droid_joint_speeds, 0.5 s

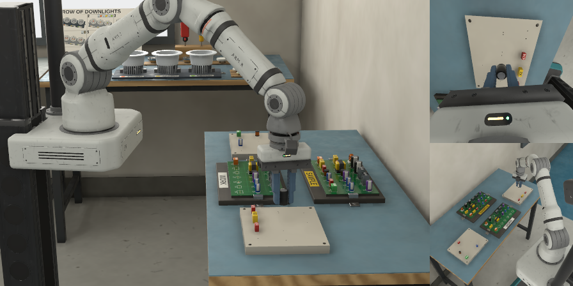R joints 33 54 73 0 53 40, 618 -364 90, 1 -1 -100, -96 -29 -1, 20. Torso joints 546. Base. Camera 670 -1866 680, -13 95 -29, 99 13 -1

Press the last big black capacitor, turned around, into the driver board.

[-0.21, -0.23, 0.47, -0.01, -0.22, -1.26, 1.00, 0.000, 0.000, 0.000, 0.000]
